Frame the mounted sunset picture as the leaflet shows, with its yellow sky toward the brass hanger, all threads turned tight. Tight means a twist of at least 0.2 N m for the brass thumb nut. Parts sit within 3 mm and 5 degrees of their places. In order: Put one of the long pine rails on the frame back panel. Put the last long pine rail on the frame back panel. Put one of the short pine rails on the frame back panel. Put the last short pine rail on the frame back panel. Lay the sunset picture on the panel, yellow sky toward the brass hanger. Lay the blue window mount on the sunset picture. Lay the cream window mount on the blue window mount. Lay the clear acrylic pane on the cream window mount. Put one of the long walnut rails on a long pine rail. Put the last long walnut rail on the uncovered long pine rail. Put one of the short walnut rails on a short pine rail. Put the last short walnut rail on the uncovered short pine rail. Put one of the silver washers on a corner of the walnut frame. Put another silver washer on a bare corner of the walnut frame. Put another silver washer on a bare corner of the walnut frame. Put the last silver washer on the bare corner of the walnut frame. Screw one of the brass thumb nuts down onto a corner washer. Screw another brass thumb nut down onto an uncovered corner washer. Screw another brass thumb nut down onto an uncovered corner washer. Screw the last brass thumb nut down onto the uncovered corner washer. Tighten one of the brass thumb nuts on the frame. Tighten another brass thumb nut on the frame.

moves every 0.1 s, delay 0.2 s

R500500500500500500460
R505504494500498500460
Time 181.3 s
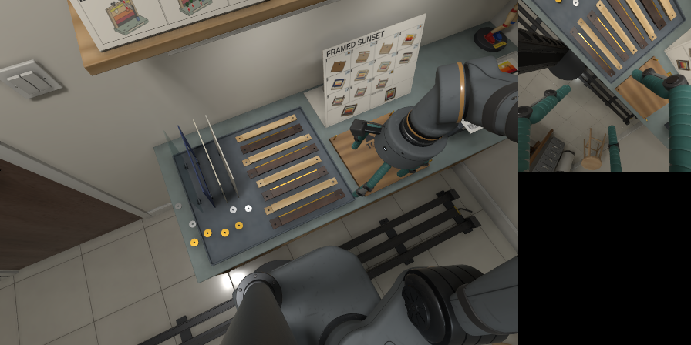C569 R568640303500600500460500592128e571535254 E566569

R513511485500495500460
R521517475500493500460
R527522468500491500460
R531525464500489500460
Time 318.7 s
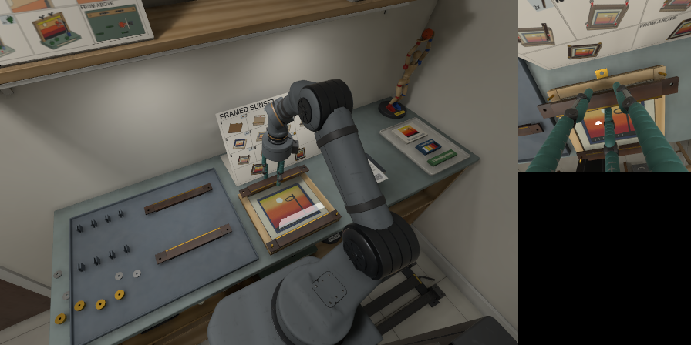C550 R516684398500600500556500583048e533573355 E474550

R500500500
hold
hold
hold
hold
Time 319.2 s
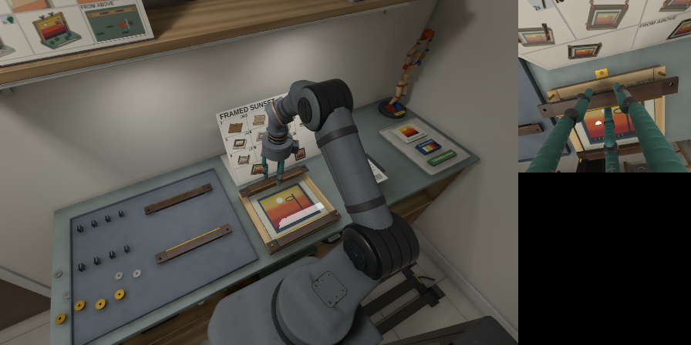C550 R516684398500600500555500583048e533573356 E474550

R497504506
R494508511500499500500
R495510509
R499509503
R501507500
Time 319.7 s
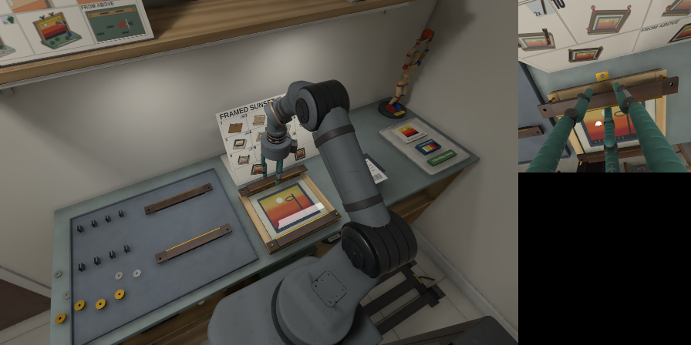C550 R514686400500600500555500584048e532575358 E474550

R500506499
R500504500
hold
hold
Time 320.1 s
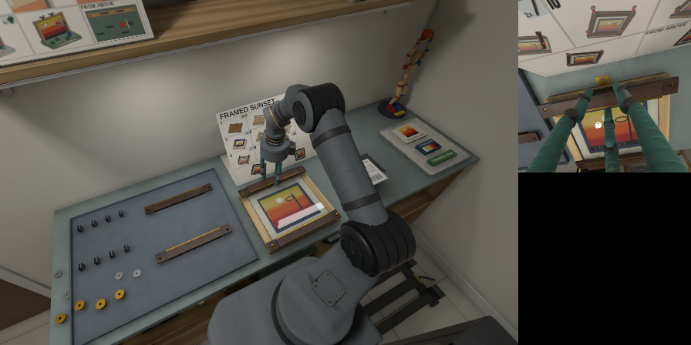C550 R514689401500600500555500584048e531578359 E474550

hold
hold
R499504501
R499508501
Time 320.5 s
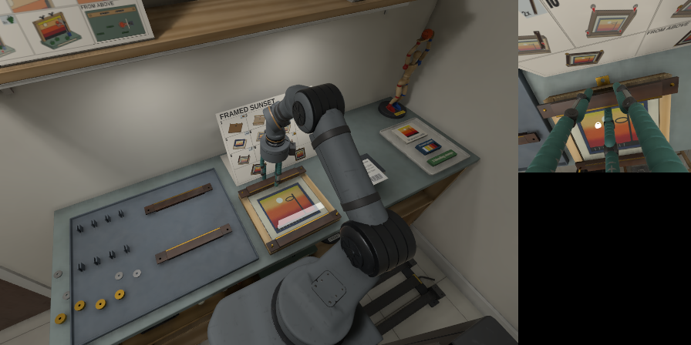C550 R514690401500600500555500584048e531578359 E474550

R499510501
R500508500
R500504500
hold
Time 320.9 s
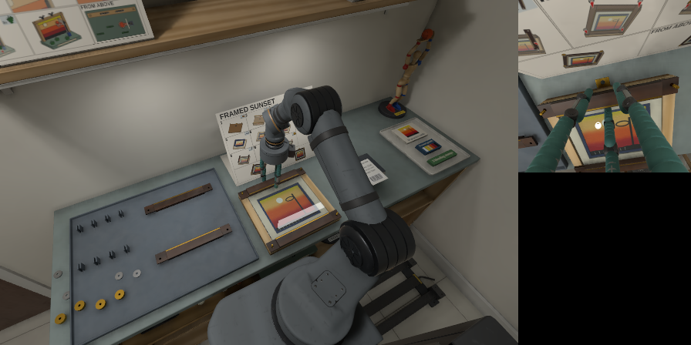C550 R514693401500600500555500584048e530580360 E474550

hold
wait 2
R500501500500500500511
hold
hold
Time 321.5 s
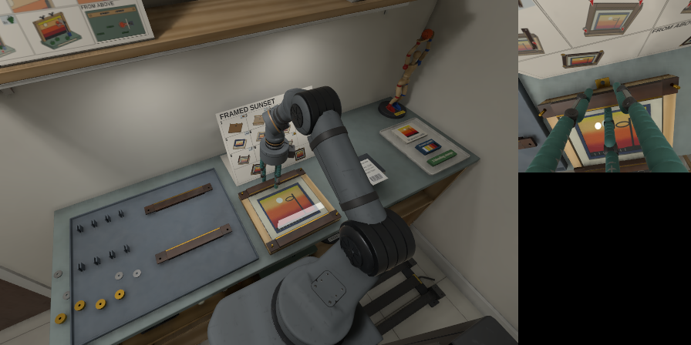C550 R514693402500600500555500584048e530580361 E474550

R500501500
hold
hold
hold
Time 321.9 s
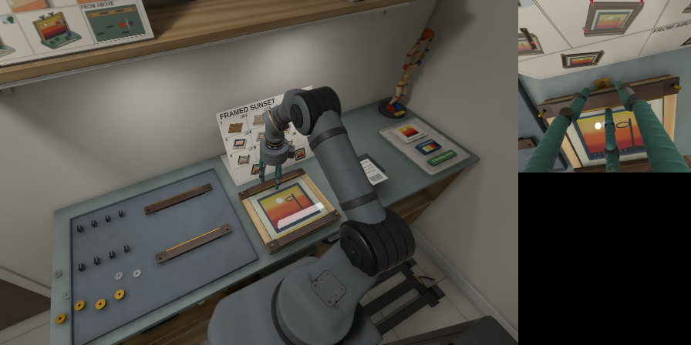C550 R514694402500600500555500584060e530580361 E474550

hold
R499487499500499500500
R497475497500496500497
R488473489500485500500
R479478479500472500500
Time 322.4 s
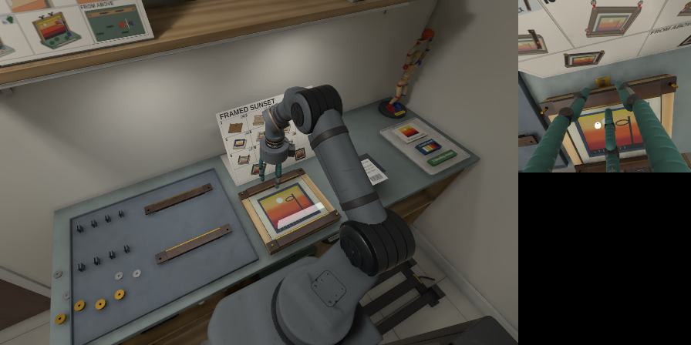C550 R514690401500600500554500584060e530579360 E474550

R472488474500463500500
R470496471499459499500
R469500469499458499500e481496485
R468501470499458500500
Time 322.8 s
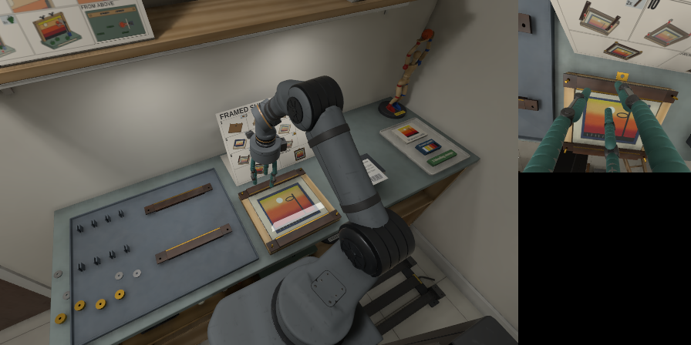C550 R504682392500600501512499599057e527570353 E474550

R469500469500459501500
R468500469500459500500
R468500470499458500500
R469500470499458500500
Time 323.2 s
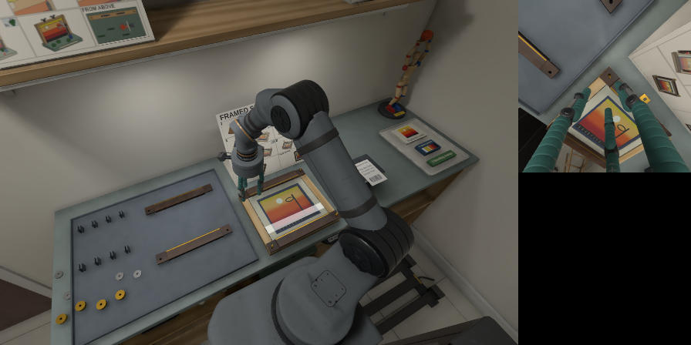C550 R490683379500600501450499587057e518569346 E474550

R469500470499458500500
R469500469500458500500
R469500469500458500500e479499485
R469500469499458500500e481500485
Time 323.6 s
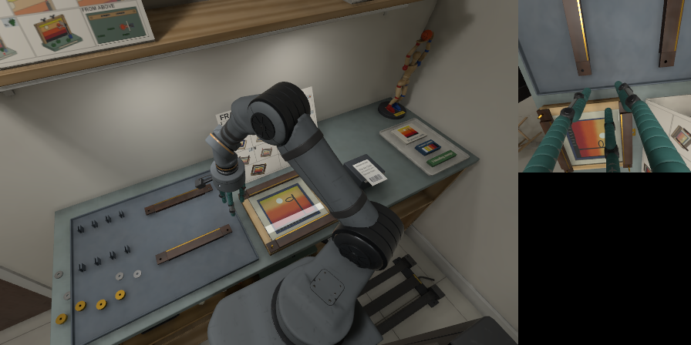C550 R476683366500600501408500539057e509567340 E474550

R468500470499458500500e481502485
R468500470499459500500e478500487
R469500469499459500500e478499487
R469501470500459500500
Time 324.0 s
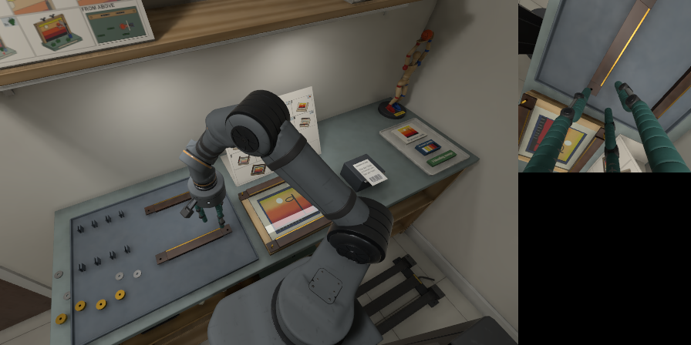C550 R462683352500600500403500475057e499567334 E474550

R472504473500462500500
R477509477500468500500
R486516486499480501500
R493520494499491501500
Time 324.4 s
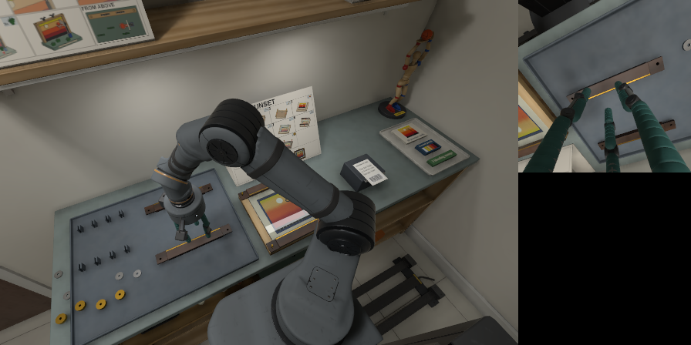C550 R450684340501600501434501425057e489567328 E474550

R498513498
R500504500
hold
hold
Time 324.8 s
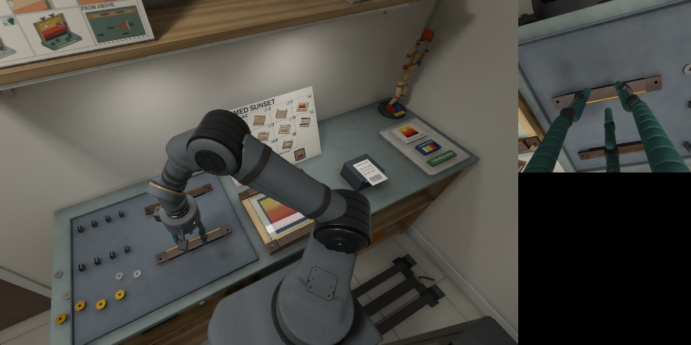C550 R447690337500600500444500417057e483572327 E474550

R500500500
hold
hold
R500509500
R500518500
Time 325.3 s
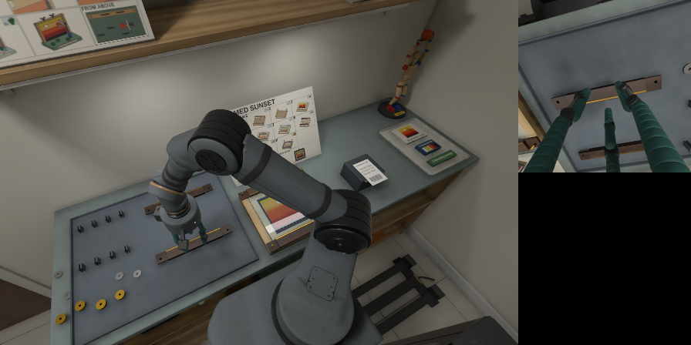C550 R447690337500600500444500417057e484571327 E474550

R500521500
R500517500
R500509500
hold
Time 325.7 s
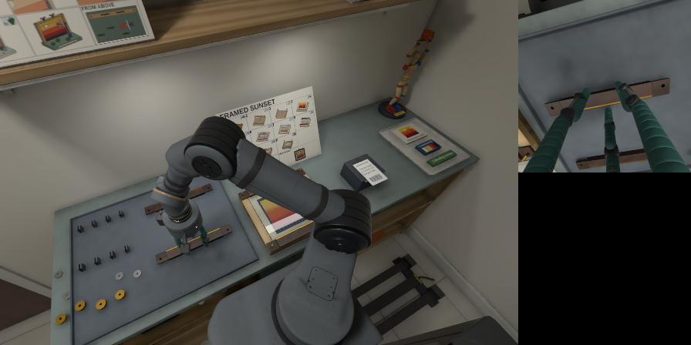C550 R447697337500600500444500417057e481576327 E474550

hold
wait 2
R500500500500500500482
hold
hold
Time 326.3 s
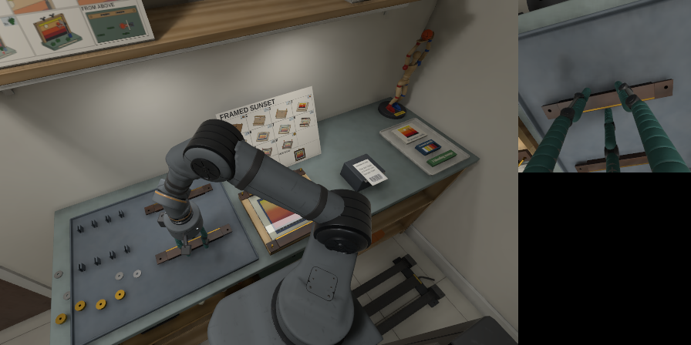C550 R447699337500600500444500417057e480577328 E474550

hold
hold
hold
hold
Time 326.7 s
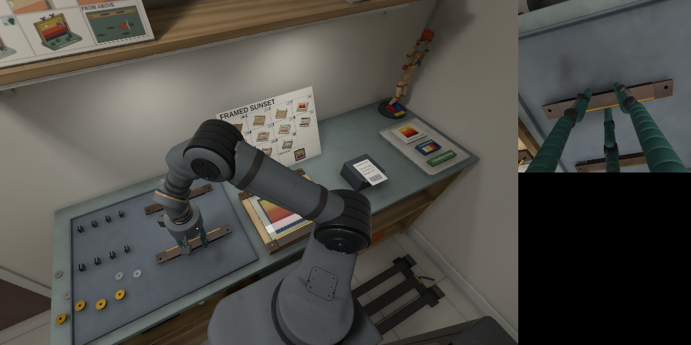C550 R447699337500600500444500417049e480577328 E474550

hold
hold
hold
R500487500
R503473501500499500500
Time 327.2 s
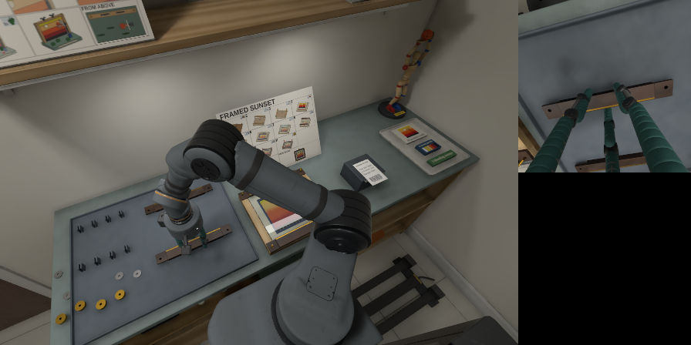C550 R447699337500600500444500417048e480577328 E474550

R515467507500494500500
R528470513500488499500
R539482518500484499500
R546494522500481499500e531489510
